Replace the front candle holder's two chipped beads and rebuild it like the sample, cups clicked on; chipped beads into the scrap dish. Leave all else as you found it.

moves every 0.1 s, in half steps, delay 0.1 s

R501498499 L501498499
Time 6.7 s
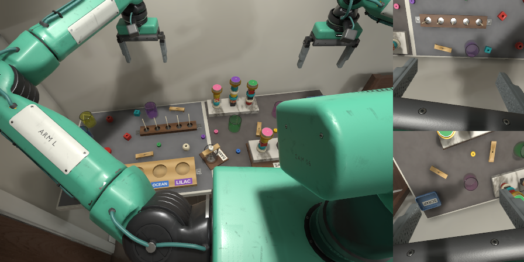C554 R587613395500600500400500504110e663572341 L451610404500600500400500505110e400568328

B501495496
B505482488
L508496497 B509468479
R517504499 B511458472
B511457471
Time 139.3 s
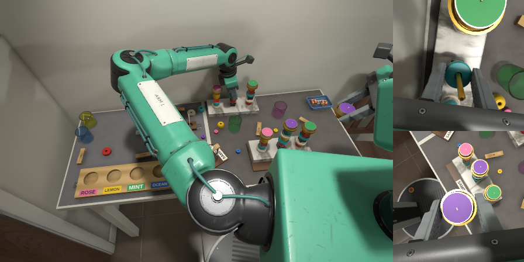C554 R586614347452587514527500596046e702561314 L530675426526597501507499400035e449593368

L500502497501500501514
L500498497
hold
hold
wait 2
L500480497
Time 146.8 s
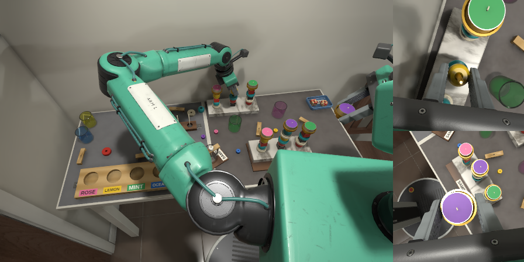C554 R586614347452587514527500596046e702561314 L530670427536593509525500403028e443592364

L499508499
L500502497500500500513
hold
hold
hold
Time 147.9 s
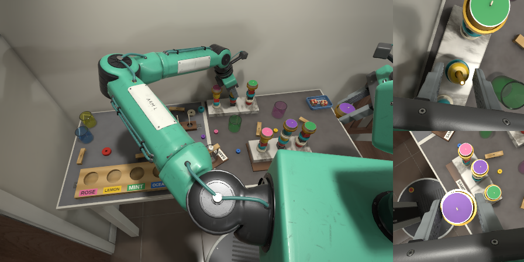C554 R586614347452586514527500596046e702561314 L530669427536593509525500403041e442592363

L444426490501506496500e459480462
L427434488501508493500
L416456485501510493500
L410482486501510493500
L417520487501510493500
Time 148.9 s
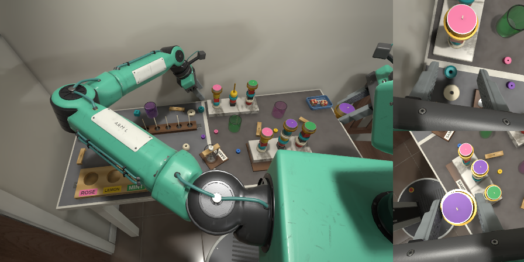C554 R586614347452587514527500596046e702561314 L493667421547588505511500401054e420598341

L461566492501504496500
L471554493
L486536495500502500500
L496522496
hold
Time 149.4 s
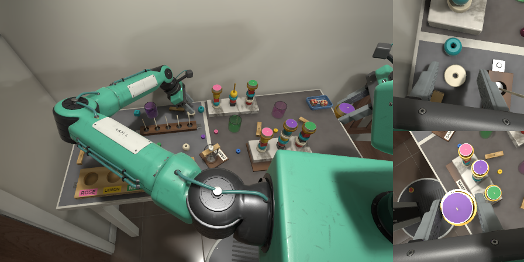C554 R586614347452587514527500596046e702561314 L483684419550587504507500400054e418604339

L501500499
hold
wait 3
L503496497
hold
L501496499
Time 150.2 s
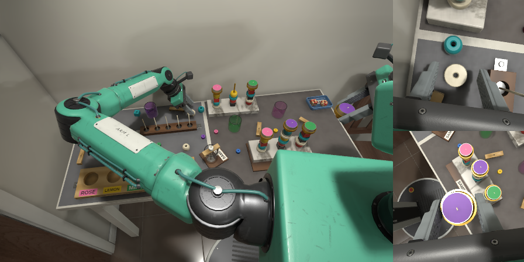C554 R586614347452587514527500596046e702561314 L483686419550587503507500400054e418605339

hold
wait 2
L503508497
L503520497e506500508
L501528499
L500528500
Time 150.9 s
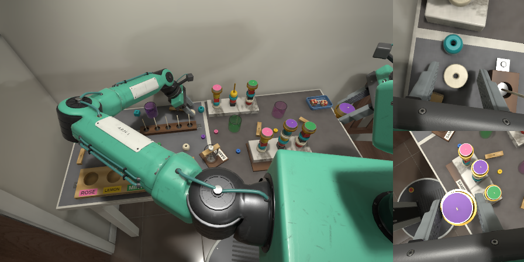C554 R586614347452587514527500596046e702561314 L484689419550587504507500400054e419605340

L500526497
L501516499
L501506499
hold
hold
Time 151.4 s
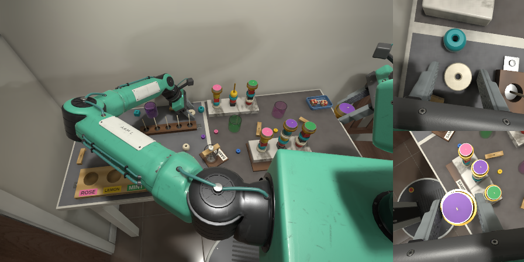C554 R586614347452587514527500596046e702561314 L483694420550587503507500400054e420607341

L501498496500500500470
hold
L501496499
hold
hold
hold
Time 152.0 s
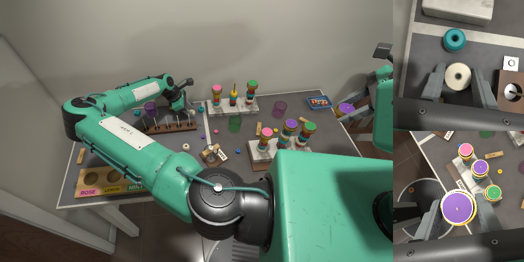C554 R586614347452587514527500596046e702561314 L483694420550587503507500400036e420607341

L501480499
L504460498
L510436498500498500500
L518412501
L528400502500496500500e500468497
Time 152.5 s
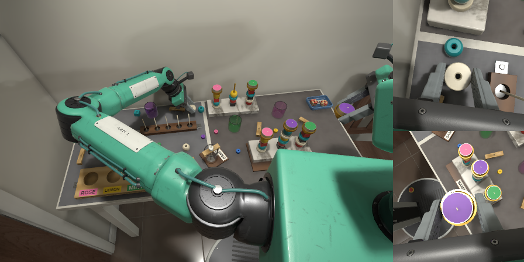C554 R586614347452587514527500596046e702561314 L485683420550587504508500400036e419605340

L537400501500496500500e503462503
L545400504500496500500
L553406505500494500500
L568422505500492500500
L582440508500490500500
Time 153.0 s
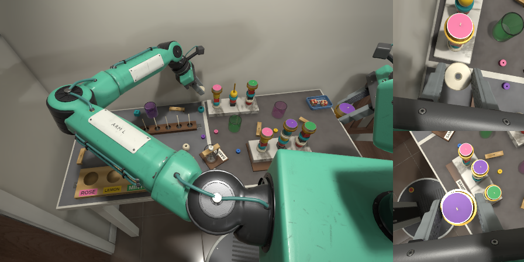C554 R586614347452587514527500596046e702561314 L496657421549587507513500401036e419596340

L594458510501488499500
L597474510501488499500e543474548
L582488508500490500500
L563494506500492500500
L537504501
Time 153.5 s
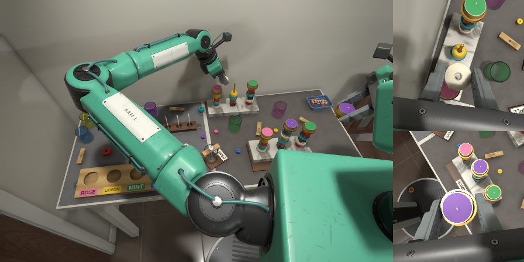C554 R587614347452587514527500596046e702561314 L520649425548587511523500403036e429589351

L515512498501498499500
L503510497
hold
hold
hold
L513498501
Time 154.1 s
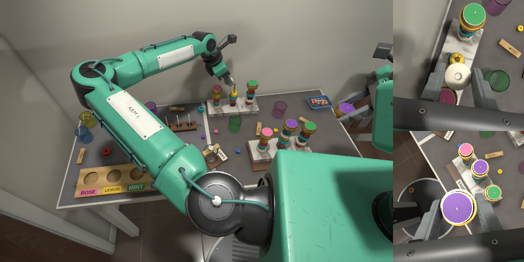C554 R586614347452587514527500596046e702561314 L524651425549586513525500403036e431590354

L526500505
L534506507
L534510507
L523512502
L507518498
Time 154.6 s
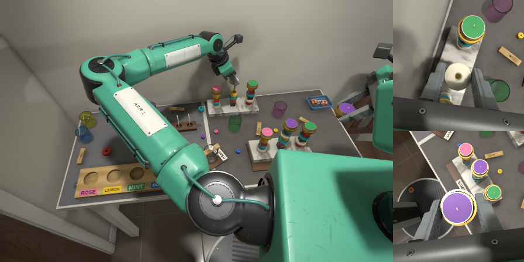C554 R586614347452587514527500596046e702561314 L530653427549587512524500403036e436590358

L500526497
L500534497e510506509
L501540499e512508511
L501542499e508520510
L499532499
